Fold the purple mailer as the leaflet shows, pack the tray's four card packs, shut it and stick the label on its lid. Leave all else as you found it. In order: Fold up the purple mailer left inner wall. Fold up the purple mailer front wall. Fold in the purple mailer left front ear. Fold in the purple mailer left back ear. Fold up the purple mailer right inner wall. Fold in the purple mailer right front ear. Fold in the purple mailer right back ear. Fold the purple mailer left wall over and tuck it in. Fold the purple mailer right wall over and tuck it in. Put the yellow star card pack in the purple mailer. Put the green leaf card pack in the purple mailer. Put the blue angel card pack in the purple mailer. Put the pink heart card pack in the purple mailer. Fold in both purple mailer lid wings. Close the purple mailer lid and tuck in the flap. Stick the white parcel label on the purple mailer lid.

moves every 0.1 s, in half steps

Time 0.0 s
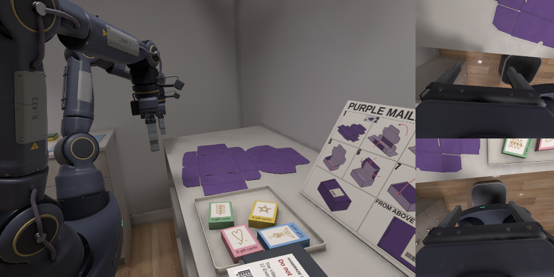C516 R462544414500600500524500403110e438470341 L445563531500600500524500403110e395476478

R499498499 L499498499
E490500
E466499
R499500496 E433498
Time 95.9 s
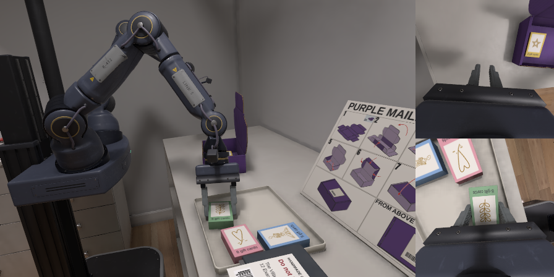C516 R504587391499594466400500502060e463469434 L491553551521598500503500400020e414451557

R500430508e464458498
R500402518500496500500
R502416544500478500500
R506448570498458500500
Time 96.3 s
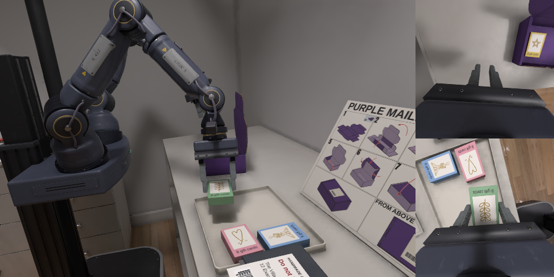C516 R504572394501594466400501499062e452458434 L491553551521598500503500400020e414451557

R510476584498446500500
R510486588500442500500
R510490590500440500500
R510490588500442500500
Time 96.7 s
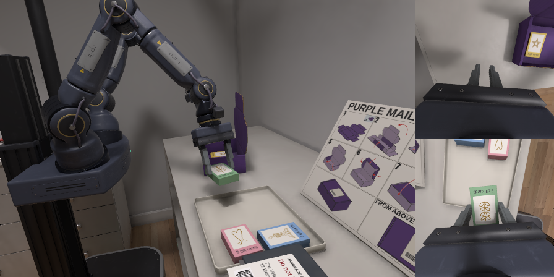C516 R507567413515594469409500459060e445453438 L491553551521598500503500400020e414451557

R510490590500442500500
R508490592500440500500
R508490592500440500500
R508490590502442500500
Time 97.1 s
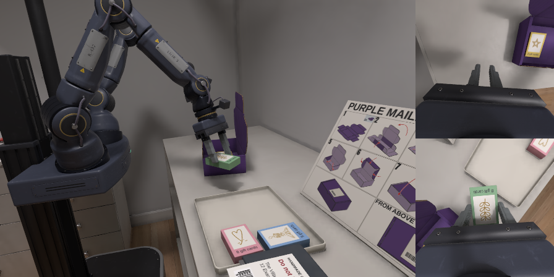C516 R509565435528594479441500419060e441451440 L491553551521598500503500400020e414451557

R508492590502442500500
R506494592500440500500
R504500592500440500500
R502504594500444500500
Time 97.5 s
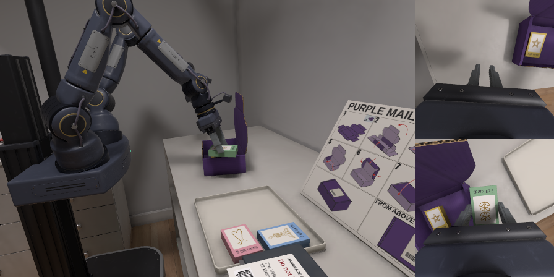C516 R511564453533594491476500403060e442451439 L491553551521598500503500400020e414451557

R502508600502458500500
R500510604502476500500
R498510588500488500500
R498506558
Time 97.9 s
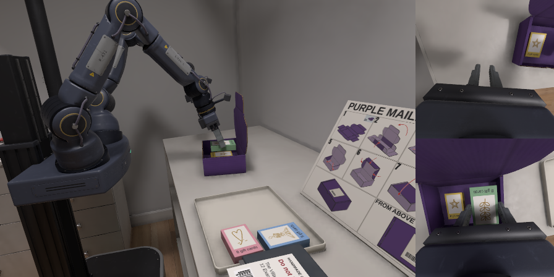C516 R512567476534594501503500400060e445455446 L491554551521598500503500400020e414451557

R498502528
hold
hold
hold
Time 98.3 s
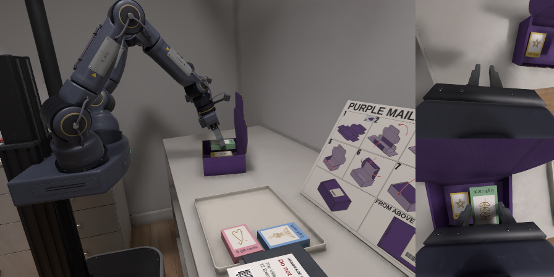C516 R512567480534594501503500400060e446456449 L491553551521598500503500400020e414451557

hold
R498526498
R498552498
R498564498
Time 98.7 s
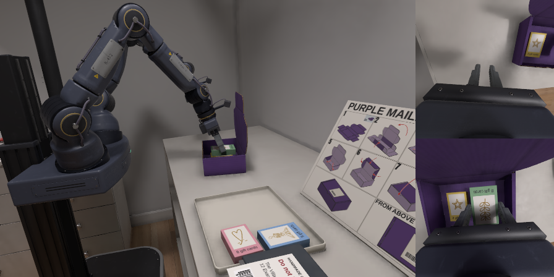C516 R512575480534594501503500400060e448459451 L491553551521598500503500400020e414451557

R498564498
R498558498
R498550498
R498534498
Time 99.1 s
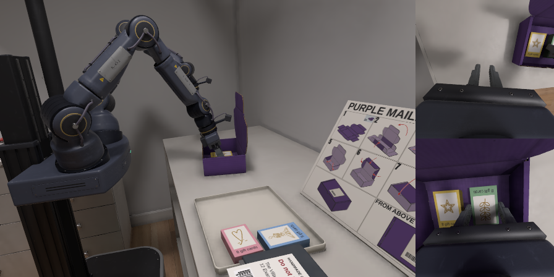C516 R512587480534594501503500400060e453466458 L491553551521598500503500400020e414451557

R498518498502500500514
R498510498500500500512
hold
hold
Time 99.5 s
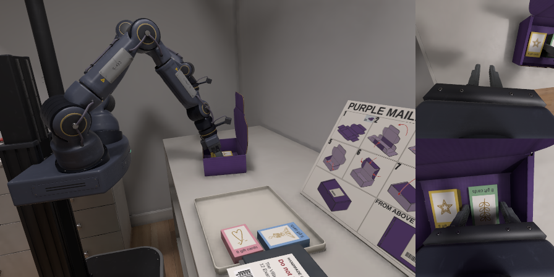C516 R512589480535594500503499400072e453468460 L491554551521598500503500400020e415451557

R498494500502500500500
R496476500
R498452498e490472466
R498416492
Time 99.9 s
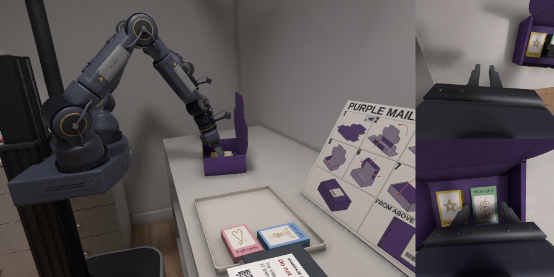C516 R512582479535594501503500400072e452465457 L491554551521598500503500400020e414451557

R498390480500500500503
R496404442
R494440400
R495472374500496502500
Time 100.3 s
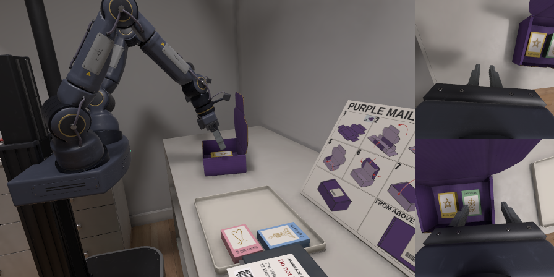C516 R511564464535594501504500400075e444453439 L491553551521598500503500400020e414451557

R497488370500494500500
R501494366500494500500
R505498370500492500500
R513500372500492500500
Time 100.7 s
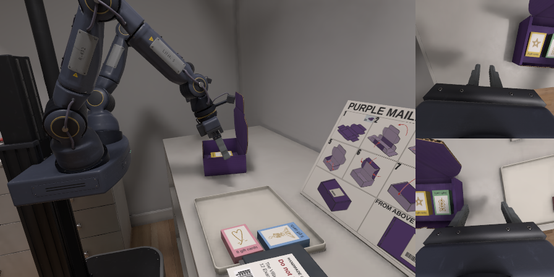C516 R512564435534594503510500400075e441451418 L491553551521598500503500400020e414451557

R521502370500494500500
R532504374500494500500
R540506374500492500500
R544508376500492500500
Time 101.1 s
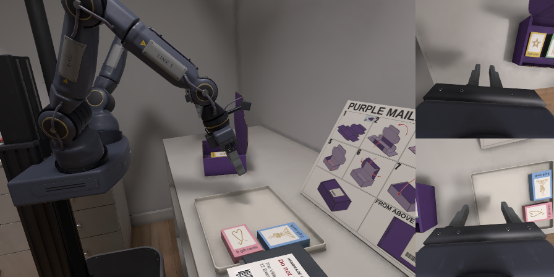C516 R520565408534594506515501401075e442456400 L491553551521598500503500400020e414451557

R544508378498494500500
R546508374498494500500
R544510378500492500500
R542520382500492498500
